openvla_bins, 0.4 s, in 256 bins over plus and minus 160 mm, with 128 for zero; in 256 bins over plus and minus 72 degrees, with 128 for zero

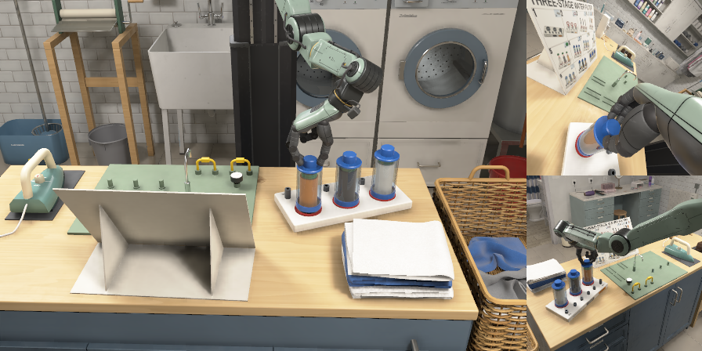R 123 -44 1397, 2 87 50, -97 -10 22, 32, tips 19 29 149, 31 80 150, 8 80 150, -14 52 68. Camera 1725, -2 -86 -51

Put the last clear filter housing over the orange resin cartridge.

128 128 128 128 117 122 83 129 124 128 128 131 129 128 131 128 128 128 128
